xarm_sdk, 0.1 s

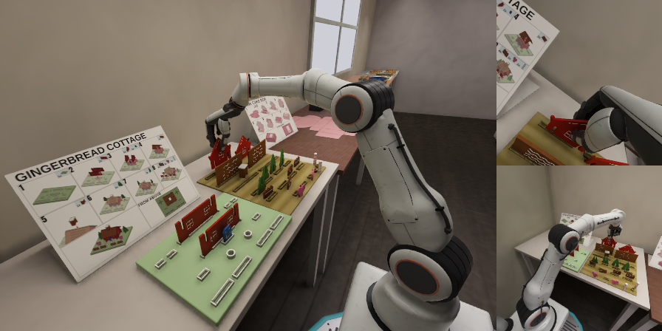R 785 -188 124, 6 0 -100, 100 2 6, 1, tips 22 56 176, 34 79 178, 9 79 178, -14 57 88, -30 57 79. Base. Camera 177 470 482, 51 -73 -46, -83 -56 -5
arm.set_servo_cartesian([785.1, -187.5, 123.6, 176.7, -0.1, 91.1])
arm.set_gripper_position(8)
arm.move_thumb(21.6, 56.1, 176.3)
arm.move_index(34.0, 78.7, 178.0)
arm.move_middle(8.7, 78.7, 177.5)
arm.move_ring(-14.0, 57.3, 87.8)
arm.move_little(-29.8, 57.0, 78.9)
base.move(0.0, 0.0, 0.0)

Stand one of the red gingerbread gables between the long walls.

arm.set_servo_cartesian([769.9, -161.1, 162.7, 176.8, -0.1, 97.6])
arm.set_gripper_position(0)
arm.move_thumb(22.6, 69.6, 171.5)
arm.move_index(32.7, 72.6, 175.9)
arm.move_middle(8.6, 71.8, 174.5)
arm.move_ring(-14.0, 58.3, 83.8)
arm.move_little(-29.8, 58.0, 75.9)
